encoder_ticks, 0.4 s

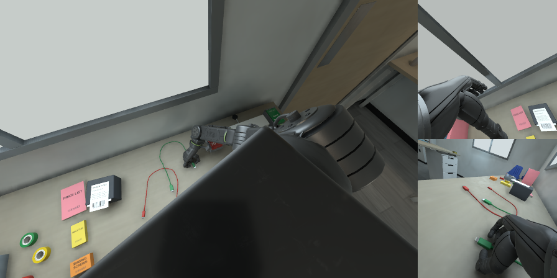R joints 22 20 -43 44 84 -65 -84, 363 -150 -2, -36 6 -93, 17 99 0, 16, tips 14 19 91, 14 59 92, 5 37 62, -8 34 56, -18 33 50. L joints 153 75 -131 118 88 -73 42, 467 326 587, 0 0 -100, -100 0 0, 81, tips 13 10 103, 18 -89 104, 3 -90 105, -11 -90 102, -24 -88 86. Torso joints 906. Base. Head -40 62. Camera 103 -40 807, 36 -30 -88, -64 -77 0
2296,2274,1561,2549,3004,1308,1089,16,14,19,91,14,59,92,5,37,62,-8,34,56,-18,33,50,3788,2898,556,3395,3052,1220,2521,81,13,10,103,18,-89,104,3,-90,105,-11,-90,102,-24,-88,86,906,0,0,2048,1592,2752

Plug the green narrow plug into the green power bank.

2295,2275,1561,2549,3004,1308,1089,13,14,23,91,14,56,92,5,37,63,-9,34,56,-18,33,51,3788,2899,556,3396,3052,1219,2521,81,13,10,103,18,-89,104,3,-90,105,-11,-90,102,-24,-88,86,906,0,0,2048,1594,2752
